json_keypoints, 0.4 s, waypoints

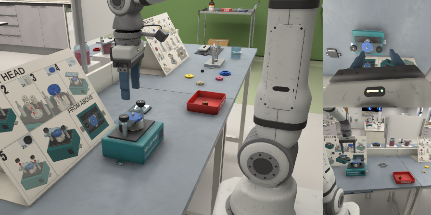R 414 -67 205, 0 0 -100, -8 100 0, 73. Camera 103 647 484, 28 -88 -39, -95 -30 -1
{"arm": {"points": [413.6, -66.6, 324.7, 417.4, -113.3, 204.9, 410.1, -20.8, 204.5]}}

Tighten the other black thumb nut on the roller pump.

{"arm": {"points": [349.9, -90.1, 351.1, 353.7, -140.6, 231.3, 345.6, -40.6, 230.9]}}
